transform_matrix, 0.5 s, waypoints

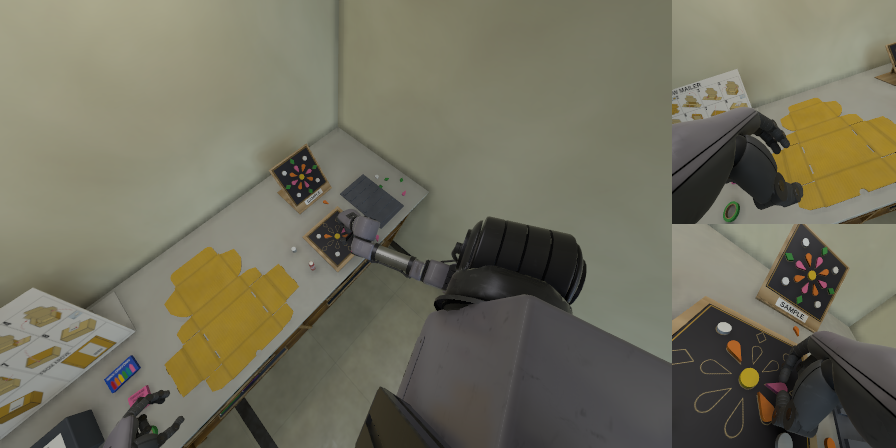R 351 -409 792, 0 -1 -100, 86 -51 0, 5, tips 15 30 108, 22 55 110, 5 44 63, -12 43 56, -28 41 51. L 440 281 1012, -7 -34 -94, -98 18 1, 50, tips 15 -14 124, 23 -79 125, 5 -79 125, -11 -41 66, -27 -38 59. Base. Head -60 65. Camera 190 -53 1660, 21 -37 -90, -87 -50 0
right matrix: 0.512 0.859 0.002 0.351 0.859 -0.512 -0.007 -0.409 -0.005 0.005 -1.000 0.792; gripper: 0.005; thumb: 0.015 0.030 0.108; index: 0.022 0.055 0.110; middle: 0.005 0.044 0.063; ring: -0.012 0.043 0.056; little: -0.028 0.041 0.051
left matrix: -0.167 -0.984 -0.067 0.440 -0.924 0.180 -0.336 0.281 0.343 0.005 -0.939 1.012; gripper: 0.050; thumb: 0.015 -0.014 0.124; index: 0.023 -0.079 0.125; middle: 0.005 -0.079 0.125; ring: -0.011 -0.041 0.066; little: -0.027 -0.038 0.059
base: 0.000 0.000 0.000
head: -1.050 1.130

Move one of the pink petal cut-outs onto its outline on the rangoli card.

right matrix: 0.512 0.859 0.000 0.350 0.859 -0.512 -0.006 -0.409 -0.005 0.004 -1.000 0.795; gripper: 0.008; thumb: 0.015 0.028 0.108; index: 0.022 0.057 0.110
left matrix: -0.167 -0.984 -0.067 0.440 -0.924 0.180 -0.336 0.282 0.343 0.006 -0.939 1.013; index: 0.023 -0.078 0.125; middle: 0.005 -0.080 0.125; ring: -0.012 -0.040 0.065
